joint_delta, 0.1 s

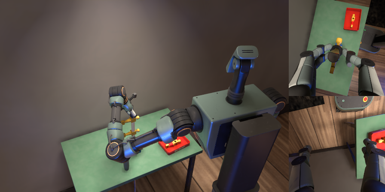R joints 0 -9 114 -10 -114 -94, 401 -201 154, 0 0 -100, 0 100 0, 126, tips 0 -75 146, 12 74 147, -12 74 147. L joints 14 54 112 78 -98 41, 472 340 340, 18 -38 -91, -95 -30 -6, 22, tips 0 20 145, 12 -19 146, -12 -19 146. Torso joints 735. Base. Camera -681 652 1422, 74 -25 -62, -32 -95 0

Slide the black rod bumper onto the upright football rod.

L494491493490501485485t500481491i500518493m500516494 B500500500
